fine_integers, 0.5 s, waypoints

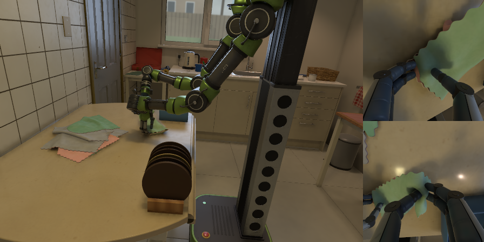R 596 -251 870, 0 0 -100, 0 -100 0, 0, tips 0 -7 146, 12 10 147, -12 9 147. L 536 -77 807, -11 -27 -96, -36 -89 29, 29, tips 0 24 145, 12 -23 146, -12 -23 147. Base. Camera 305 1119 1342, 3 -93 -36, -100 -6 6
59556,-25144,87023,31377,66,52,0,0,-735,14604,1151,1016,14668,-1152,896,14742,53582,-7683,80738,27950,-5477,-785,2931,0,2360,14547,1151,-2304,14641,-1152,-2259,14658,0,0,0

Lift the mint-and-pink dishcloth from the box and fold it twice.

59546,-25145,87037,31375,75,49,0,0,1784,13155,1151,-819,13818,-1151,-1179,13747,53633,-7132,79829,27956,-5476,-782,2944,0,2458,14567,1152,-2256,14646,-1151,-2295,14667,4,0,0
